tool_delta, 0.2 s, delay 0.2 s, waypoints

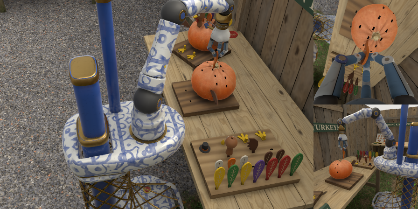R 296 918 1353, -1 100 1, 98 1 19, 1, tips 0 -11 145, 5 5 143, -5 5 143. Base. Camera 1230, 0 68 73, 100 0 0

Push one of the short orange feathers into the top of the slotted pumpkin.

R506500510500500500521t500523485i476484478m524484479 B500500500
